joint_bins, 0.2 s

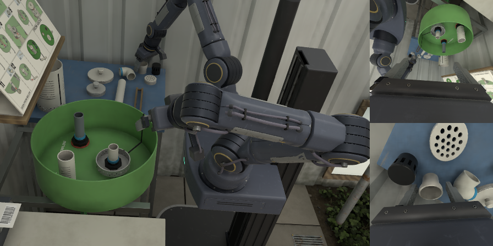R joints 41 33 -16 98 6 16 -21, 367 -586 811, 24 -19 -95, 63 78 0, 68. L joints -36 -33 -35 107 1 85 -68, 274 271 1182, 26 -63 -73, 93 38 0, 110. Torso joints 507. Base. Camera 307 965 1749, -9 -77 -63, -99 1 13

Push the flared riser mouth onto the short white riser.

128 128 128 128 128 128 128 84 128 128 128 128 128 128 128 255 128 128 128 128
